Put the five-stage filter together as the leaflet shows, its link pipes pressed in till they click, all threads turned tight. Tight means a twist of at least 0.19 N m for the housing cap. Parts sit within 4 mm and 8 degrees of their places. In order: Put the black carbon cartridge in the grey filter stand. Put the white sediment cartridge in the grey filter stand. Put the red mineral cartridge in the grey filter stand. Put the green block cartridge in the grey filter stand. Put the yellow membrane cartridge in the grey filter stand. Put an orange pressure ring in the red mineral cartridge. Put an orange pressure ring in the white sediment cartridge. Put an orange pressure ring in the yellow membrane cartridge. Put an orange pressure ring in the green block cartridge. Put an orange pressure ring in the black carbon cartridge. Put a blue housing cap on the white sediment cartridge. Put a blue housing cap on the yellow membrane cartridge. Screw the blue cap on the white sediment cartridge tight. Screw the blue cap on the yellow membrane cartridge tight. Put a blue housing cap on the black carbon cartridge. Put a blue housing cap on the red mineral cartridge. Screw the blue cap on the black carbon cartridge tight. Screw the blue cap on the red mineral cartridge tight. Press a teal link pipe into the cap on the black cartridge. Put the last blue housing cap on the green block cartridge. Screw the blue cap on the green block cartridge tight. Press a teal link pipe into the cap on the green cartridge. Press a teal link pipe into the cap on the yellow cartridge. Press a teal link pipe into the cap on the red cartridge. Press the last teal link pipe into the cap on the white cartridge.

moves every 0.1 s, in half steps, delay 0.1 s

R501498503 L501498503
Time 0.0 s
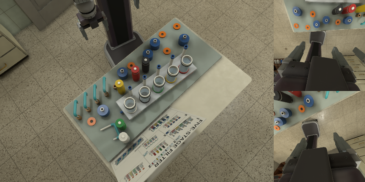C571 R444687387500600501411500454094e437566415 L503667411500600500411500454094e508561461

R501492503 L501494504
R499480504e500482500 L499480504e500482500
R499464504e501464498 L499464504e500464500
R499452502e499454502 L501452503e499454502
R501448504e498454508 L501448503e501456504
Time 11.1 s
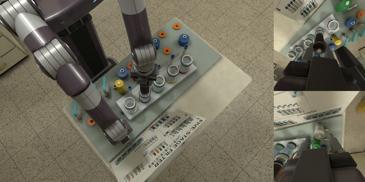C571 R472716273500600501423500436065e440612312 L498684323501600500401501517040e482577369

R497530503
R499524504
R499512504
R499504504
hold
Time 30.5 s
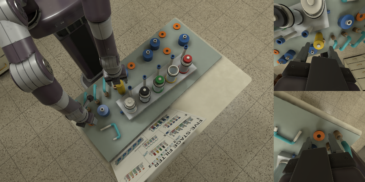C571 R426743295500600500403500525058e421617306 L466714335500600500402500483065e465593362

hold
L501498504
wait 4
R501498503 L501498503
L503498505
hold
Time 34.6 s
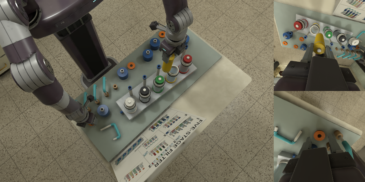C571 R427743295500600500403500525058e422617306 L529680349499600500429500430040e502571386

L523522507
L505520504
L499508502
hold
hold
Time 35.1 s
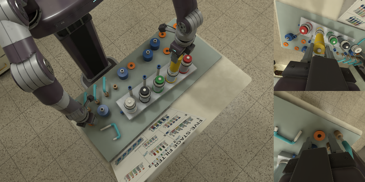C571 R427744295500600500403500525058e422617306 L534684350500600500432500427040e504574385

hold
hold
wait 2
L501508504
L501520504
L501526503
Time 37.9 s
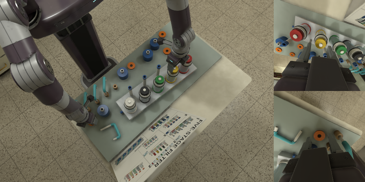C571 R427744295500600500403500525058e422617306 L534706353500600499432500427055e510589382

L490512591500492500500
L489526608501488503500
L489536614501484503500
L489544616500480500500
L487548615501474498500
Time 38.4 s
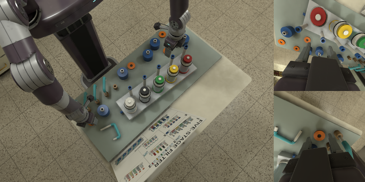C571 R427743295500600500403500525058e422617306 L532712380499600499441499419058e518589394

L487548613501472498500
L486550611500468500500
L486554611499466502500
L490558606500464500500
L490560599501464498500
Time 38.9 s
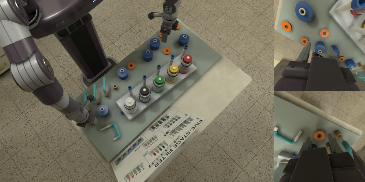C571 R427743295500600500403500525058e422617306 L529727410499600499466499406058e529601414

L489558581503470499500e534562565
L493552556503478499500e531558548
L497544530503488499500
L499534510
L499518502
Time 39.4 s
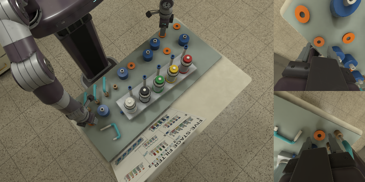C571 R427743295500600500403500525058e422617306 L528741426500600500486500401058e534615426

hold
L497498501
hold
hold
hold
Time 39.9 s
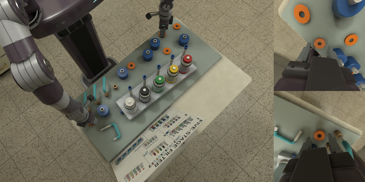C571 R427743295500600500403500525058e422617306 L528742426500600500486500401058e534616426

hold
hold
R497498501
L496498499
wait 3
L500516500
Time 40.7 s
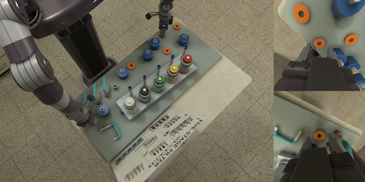C571 R427743295500600500403500525058e422617306 L528742426500600500486500401058e534616425

L501532498
L498534499
L497526501
L497514501
L500504500498500499460
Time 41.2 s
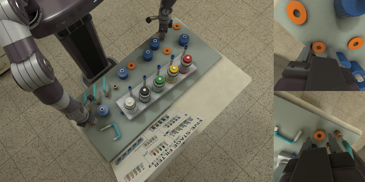C571 R427743295500600500403500525058e422617306 L528750426500600500486500401058e534623425

L500498500498500499460
L497498501500500500460
L497498501500500500490
L498496499500500500490
L499480502501500498490
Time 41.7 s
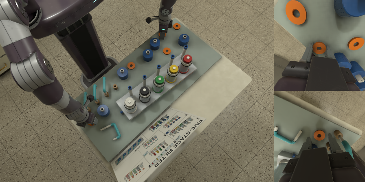C571 R427743295500600500403500525058e422617306 L528750425500600500486500401044e534623425

L497462501
L499450496
L504442489499504502500
L514434469499512502500
L521430446500520500500
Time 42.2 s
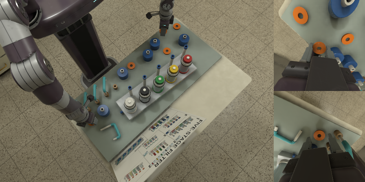C571 R427743295500600500403500525058e422617306 L529736422500600500482500402044e534609422

L527430427500524500500
L533432414499526502500
L536436411499526502500
L539440408500526500500
L538442405500524500500
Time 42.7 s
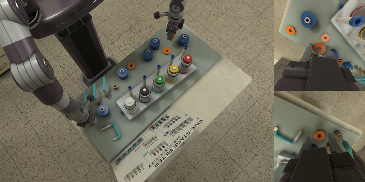C571 R427743295500600500403500525058e422617306 L539719399500600500460500408044e527593405

L537444401498522499500
L539448401498520499500
L539452401498520499500
L537462409499518502500
L533472420499514502500
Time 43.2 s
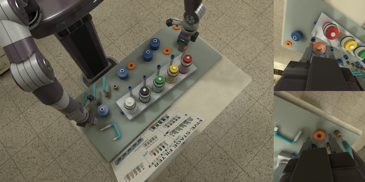C571 R427743295500600500403500525058e422617306 L549706373500600501443500418044e520588394

L524488443498508499500
L513504464499504497500
L505518485
L501522496498502499500
L499514502
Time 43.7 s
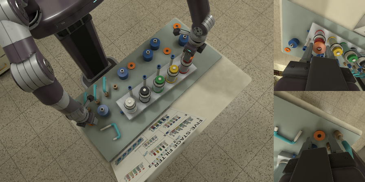C571 R427743295500600500403500525058e422617306 L552707363500600500439500420044e520594389

hold
hold
L499498502
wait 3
L497500503
L495502503
L495506503
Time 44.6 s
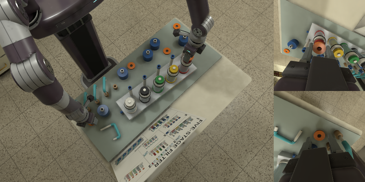C571 R427743295500600500403500525058e422617306 L552708363500600500439500421044e520595389

L497512503
L499512502
L499510502
hold
hold
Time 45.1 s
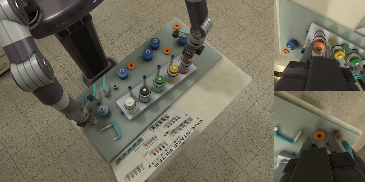C571 R427743295500600500403500525058e422617306 L552711363500600500439500421044e521597389

hold
R501514504 L497500501500500500511
R501530504 L497496501
R501532503 L499482502
R499526502 L499466504
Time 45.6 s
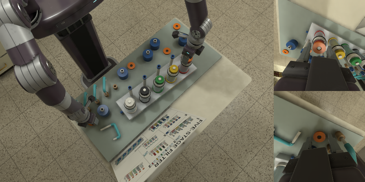C571 R427749295500600500403500525058e422622306 L552710363500600500439500421055e520596389

R499514502 L492462512500498500500
R497502501498500499460 L487468521
R497498501498500499460 L478484537500496500500
R499498502500500500460 L469502553500494500503
R499498502500500500490 L459526569500492500500
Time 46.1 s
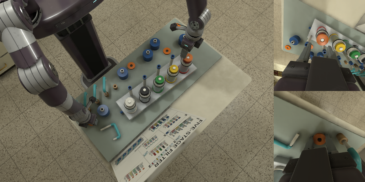C571 R427751295500600500403500525041e422624307 L548705371501600499442500419058e519587393

R499496502500500500490 L451546581502488501500
R501480503500500500490 L448562584502488501500
R505460504500498500500 L452572579500488500500
R519438506500494500500 L461582565500488500500
R534420513500488500500 L469588551500490500500
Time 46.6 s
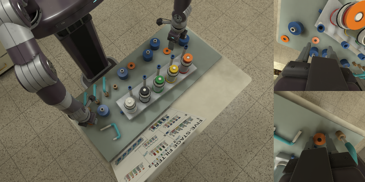C571 R429743296500600499403500523041e424616307 L536723391500600500451500413058e525597399

R555412519500482500500 L479588533500494500500
R571412522502476501500 L488582517
R580416525502474501500 L495562509e493564510
R585420529502474501500 L499538504e489542507
R589424530502474501500 L497516501
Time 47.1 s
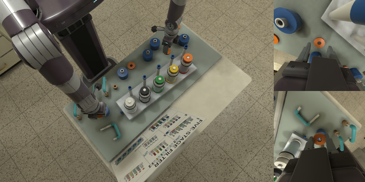C571 R448720301500600499400500502041e436595317 L533742397500600500454500411058e525616401

R591430531503474499500
R594436529503474499500
R595440530500474500500
R584458526500478500500
R569476522503484499500
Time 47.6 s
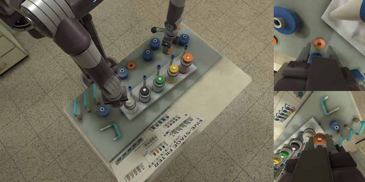C571 R473704308499600499402499479041e446585330 L533743397500600500453500411058e525616401

R545498516503490499500
R527516508501494498500 L498498499
R511526504
R502526501
R497514501
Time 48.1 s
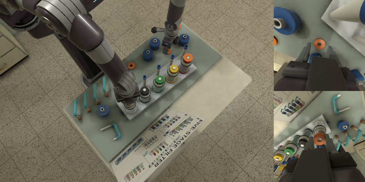C571 R481708311500600500403500474041e450591332 L533743396500600500453500412058e525616401

hold
R497498501
hold
R498498499500498500500
R498498499
hold
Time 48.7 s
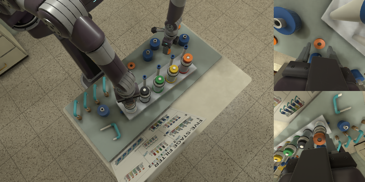C571 R481709311500600500404500473041e450592332 L533743397500600500453500411058e525616401

hold
hold
hold
R494498500
hold
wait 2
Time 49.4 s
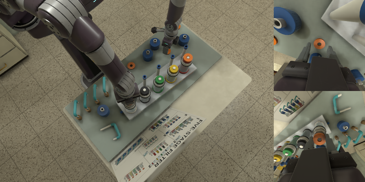C571 R480709311500600500404500473041e450591332 L533743397500600500453500412058e525616401

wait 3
R496500499e501502496 L498514499e508516494
R497502497e501506496 L498530499
R497508497 L497534501
R498510499 L498526499
R497508501 L498512499
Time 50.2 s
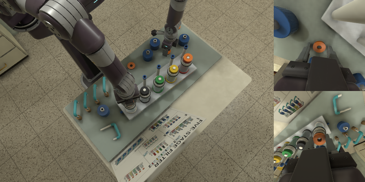C571 R480710310500600500404500473041e450593331 L533750396500600500453500411058e526623401

R496508501 L497502501
R496506501
hold
hold
L498498499500498500460
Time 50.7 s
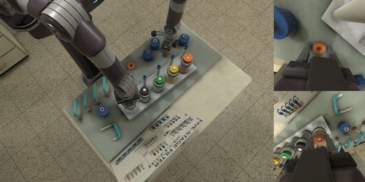C571 R480712310500600500404500473041e450594331 L533750396500600500453500412058e526624401

L498498499500498500460
L497498501500500500460
L497498501500500500490
L497498501500500500490
L498498499500500500490
L498494499
L498480499
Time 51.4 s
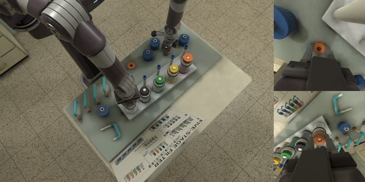C571 R480712310500600500404500473041e450594331 L533750396500600500454500411042e526623401

L498462499
L497434497500502500500
L497412491500504500500
L498398479500506500500
L499396468500510500500
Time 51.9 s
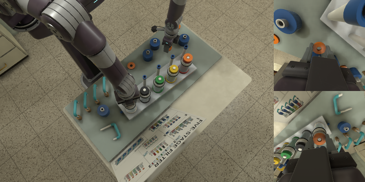C571 R480712310500600500404500473041e450594331 L533734395501600500452500412042e525605400

L500402454501514503500
L500414441501516503500
L502430427500518500500
L502442415500520500500
L503454403499522502500
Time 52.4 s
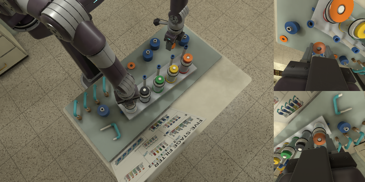C571 R480712310500600500404500473041e450594331 L534711379501600500440500420042e515587392

L503464396499522502500
L502474400500520500500
L501482410498518499500
L501496435498512499500
L499510462498506499500
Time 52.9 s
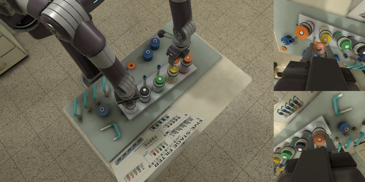C571 R480712310500600500404500473041e450594331 L535704353500600501427500432042e509589382

L499520483
L499522496
L499512502
hold
L497498501
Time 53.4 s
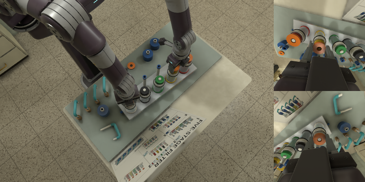C571 R480712310500600500404500473041e450594331 L535708350500600500426500433042e509593380

hold
hold
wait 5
R497498501500500500514 L497500503
R497496501 L495500503
R497482501 L495504503
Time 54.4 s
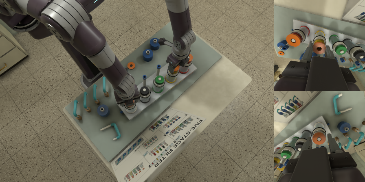C571 R480712310500600500404500473055e450594331 L534709350500600500426500433042e509593380

R499470504500498500500 L497508501
R497470516500488500500 L497510501
R498476533500474500500 L497510501
R497490562500450500500
R496502587500430500503
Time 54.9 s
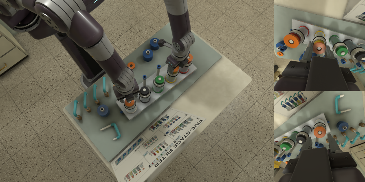C571 R480706317500600500412500453055e451587336 L534711350500600500426500433042e509596379

R497506602500414500500
R497506610499406502500
R496506608499406502500
R494506599500412500500
R495506576502432501500
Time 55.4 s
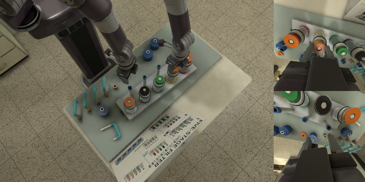C571 R479708345500600499475499403058e456585353 L534711350500600500426500433042e509596379

R496504551502454501500
R496502526502478501500
hold
hold
R498498499
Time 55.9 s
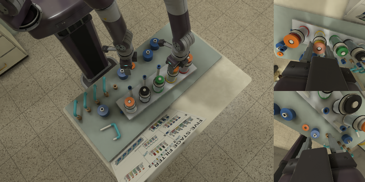C571 R479709351500600500496500400058e457585357 L534711350500600500426500433042e509596379

L497498501500502500513
hold
L497498501500500500500
hold
L498496499
L497482501
